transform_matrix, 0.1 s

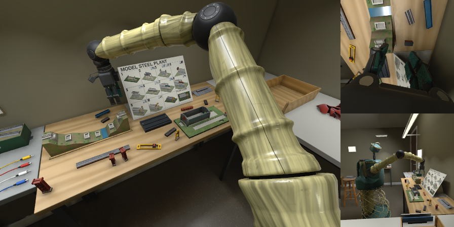R 858 -29 156, -3 -11 -99, 97 -24 -1, 54. Base. Head -22 38. Camera 130 -33 573, 73 -30 -61, -38 -93 0
matrix: 0.240 0.970 -0.034 0.858 0.964 -0.242 -0.108 -0.029 -0.113 -0.007 -0.994 0.156; gripper: 0.054
base: 0.000 0.000 0.000
head: -0.385 0.657

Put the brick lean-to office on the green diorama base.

matrix: 0.132 0.991 -0.030 0.883 0.967 -0.135 -0.214 -0.022 -0.216 0.000 -0.976 0.128
